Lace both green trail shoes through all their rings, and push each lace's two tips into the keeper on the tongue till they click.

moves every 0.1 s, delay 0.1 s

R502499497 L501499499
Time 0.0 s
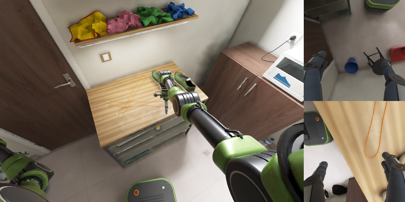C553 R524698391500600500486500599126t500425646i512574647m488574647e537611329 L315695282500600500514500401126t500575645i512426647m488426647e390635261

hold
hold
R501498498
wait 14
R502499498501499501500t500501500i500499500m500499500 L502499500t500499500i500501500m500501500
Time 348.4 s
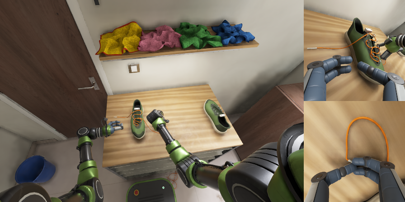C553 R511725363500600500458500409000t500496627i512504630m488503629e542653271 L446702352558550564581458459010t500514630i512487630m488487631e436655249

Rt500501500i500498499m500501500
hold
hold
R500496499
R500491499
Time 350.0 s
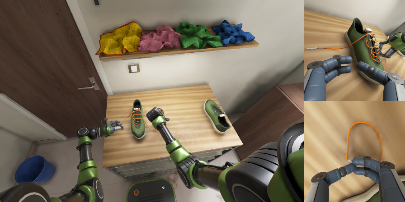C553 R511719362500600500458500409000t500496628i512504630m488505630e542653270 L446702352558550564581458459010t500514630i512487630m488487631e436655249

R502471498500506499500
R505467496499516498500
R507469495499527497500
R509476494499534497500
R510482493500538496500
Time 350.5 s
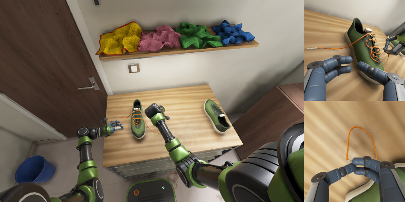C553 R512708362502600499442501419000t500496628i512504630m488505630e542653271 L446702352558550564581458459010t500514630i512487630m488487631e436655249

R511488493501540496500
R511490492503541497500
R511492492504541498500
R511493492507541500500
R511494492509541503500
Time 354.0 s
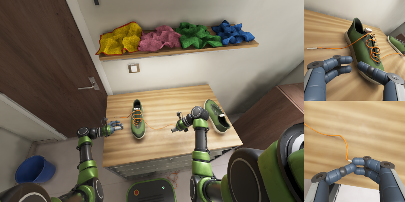C553 R545702340493599514594502535000t500496628i512504630m488505630e552656253 L446702352558550564581458459010t500514630i512487630m488487631e436655249

R516510489485534502500
R517511488488535500500
R517511488491536498500
R518511488494537497500
R517511488497537496500
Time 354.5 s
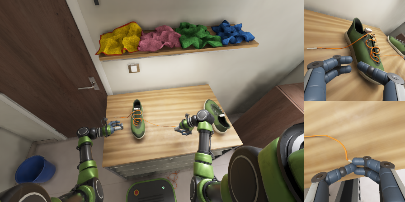C553 R552707336493600498599507486000t500496628i512504630m488505630e552656252 L446702352558550564581458459010t500514630i512487630m488487631e436655249

R517511487499537496500
R517511487500537496500
R517511487500536496500
R516513488501534496500
R515517490501531497500
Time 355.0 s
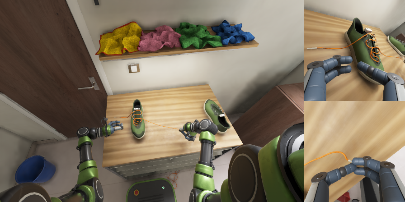C553 R559711331497600498579501438000t500496628i512504630m488505630e549655240 L446702352558550564581458459010t500514630i512487630m488487631e436655250

R512522492502524497500
R507525495
R503522497501506498500
R501514498
hold
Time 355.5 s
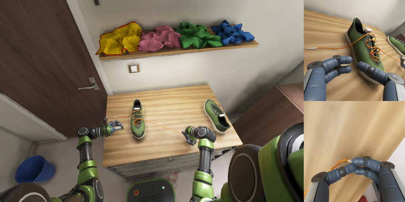C553 R563720329500600500560500420000t500496628i512504630m488505630e546654234 L446702352558550564581458459010t500514630i512487630m488487631e436655250

hold
hold
hold
hold
hold
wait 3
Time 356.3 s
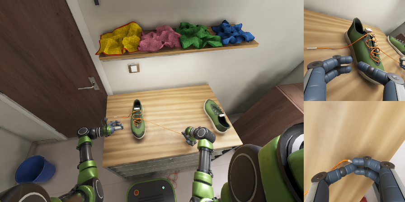C553 R563721329500600500560500420000t500496628i512504630m488505630e546654233 L446702352558550564581458459010t500514630i512487630m488487631e436655250

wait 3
R496500500 L505495490498499502500t500501500i500498500m500498500
R492501502 L510490479495499504500
R489502503 L518483463490498506500
R488502503 L525477451486497508500
R488501503 L533474443483497509500
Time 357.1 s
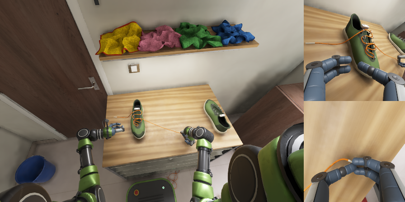C553 R560722330500600500560500420000t500496628i512504630m488505630e547654233 L449699344555557561584460463013t500515630i512485631m488485631e439656243

R489501503 L542474442481496511500
R492501502 L553478451479495513500
L564484464477494514500
R498500500 L572491480477494514500
L577496492478494514500
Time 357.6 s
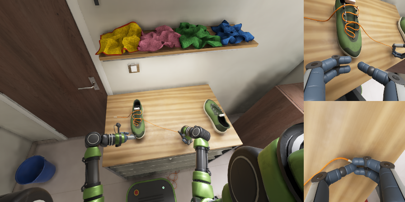C553 R557722331500600500560500420000t500496628i512504630m488505630e548654234 L468691325538581544592467480013t500515630i512485631m488485631e446655221

L580501501479494514500
L580505508479494514500
L576512515481494513500
L569519523483494513500
L558526531485495511500
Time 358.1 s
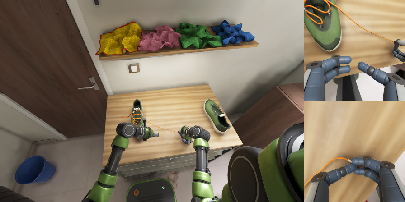C553 R557722331500600500560500420000t500496628i512504630m488505630e548654234 L499694326517596520599483496013t500515630i512485631m488485631e442656233

L547532537487496510500
L539535540490496508500
L533535540491497507500
L526531536493497506500
L520525529495498505500
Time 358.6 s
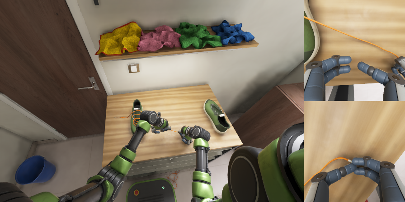C553 R556722331500600500560500420000t500496628i512504630m488505630e548654233 L516707341503600504600497503013t500515630i512485631m488485631e455652259

L512516518
hold
L502502502500500500500
hold
hold
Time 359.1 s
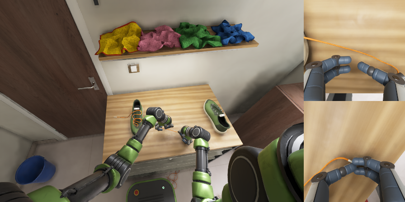C553 R556722331500600500560500420000t500496628i512504630m488505630e548654233 L520713347499600500600501505013t500515630i512485631m488485631e462647270

hold
hold
L499499499
R499499500 L498499499
hold
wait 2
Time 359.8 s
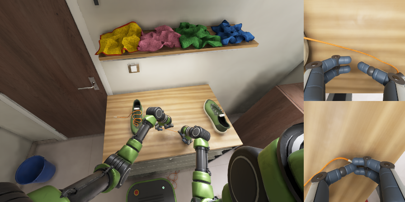C553 R556722331500600500560500420000t500496628i512504630m488505630e548654233 L520713347499600500600501505013t500515630i512485631m488485631e462647271

hold
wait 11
L500502499500506500500t500499500i500501500m500501500
L501504500500513500500t500495497i500503498m500503498
L502506501500520500500t500498499i500501500m500501500
L503507502500524500500t500495497i500504498m500504498
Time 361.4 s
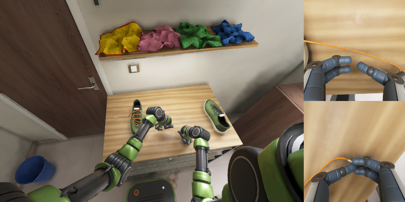C553 R556722331500600500560500420000t500496628i512504630m488505630e548654234 L520714347499600500600501497009t500513628i512487630m488487630e462646272

L503508503500526500500t500500501i500500501m500500501
L503509502500527500500t500497499i500503499m500503499
L503509502500527500500t500501501i500500501m500500501
L503508502500527500500t500502502
L503507502499525500500
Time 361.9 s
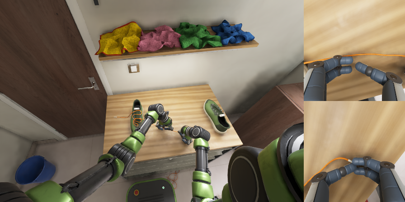C553 R556722331500600500560500420000t500496628i512504630m488505630e548654233 L522718349499600501592501461005t500511628i512489630m488489630e466641280

L503506501499522500500
L502503500499515499500
L501501499500509499500
hold
hold
